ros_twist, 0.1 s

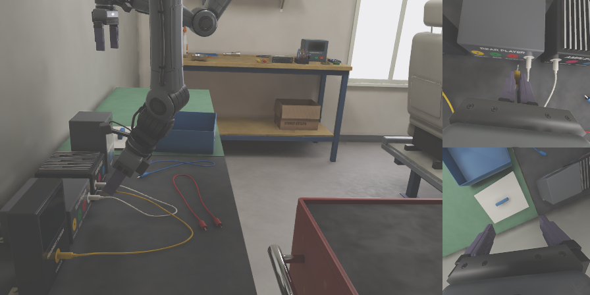R 515 3 375, 0 0 -100, 0 100 0, 94. L 273 497 87, 54 10 -84, 18 -98 0, 11. Base. Camera -149 1301 511, 17 -93 -33, -98 -20 4

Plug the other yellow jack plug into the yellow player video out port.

right_twist: {linear: {x: 0.000, y: 0.000, z: 0.000}, angular: {x: 0.00, y: 0.00, z: 0.00}}
right_gripper: {position: 0.094}
left_twist: {linear: {x: -0.060, y: 0.188, z: -0.015}, angular: {x: -0.01, y: -0.01, z: 0.15}}
left_gripper: {position: 0.000}
cmd_vel: {linear: {x: 0.000, y: 0.000}, angular: {z: 0.00}}
